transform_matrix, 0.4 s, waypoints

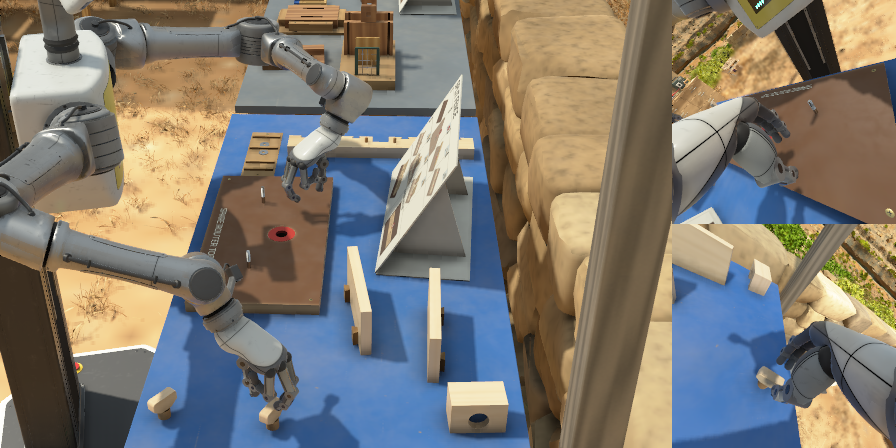R 341 -652 854, 0 0 -100, 75 -67 0, 33, tips 15 26 134, 26 75 136, 7 75 135, -11 44 71. L 518 -23 851, -1 0 -100, 91 42 -1, 47, tips 13 -18 134, 25 -82 135, 6 -82 135, -11 -43 71. Camera 227 -1806 1923, 16 82 -54, 98 -20 -1
right matrix: 0.667 0.745 -0.003 0.341 0.745 -0.667 0.000 -0.652 -0.002 -0.002 -1.000 0.854; gripper: 0.033; thumb: 0.015 0.026 0.134; index: 0.026 0.075 0.136; middle: 0.007 0.075 0.135; ring: -0.011 0.044 0.071
left matrix: -0.419 0.908 -0.008 0.518 0.908 0.419 -0.003 -0.023 0.001 -0.008 -1.000 0.851; gripper: 0.047; thumb: 0.013 -0.018 0.134; index: 0.025 -0.082 0.135; middle: 0.006 -0.082 0.135; ring: -0.011 -0.043 0.071

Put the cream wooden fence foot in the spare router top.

right matrix: 0.670 0.742 -0.002 0.341 0.742 -0.670 0.004 -0.653 0.002 -0.004 -1.000 0.854; thumb: 0.014 0.026 0.134; middle: 0.006 0.075 0.135; ring: -0.011 0.043 0.072
left matrix: -0.650 0.760 -0.004 0.589 0.760 0.650 -0.002 0.052 0.002 -0.004 -1.000 0.856; gripper: 0.040; thumb: 0.014 -0.024 0.134; index: 0.025 -0.079 0.135; middle: 0.006 -0.079 0.135; ring: -0.011 -0.044 0.071
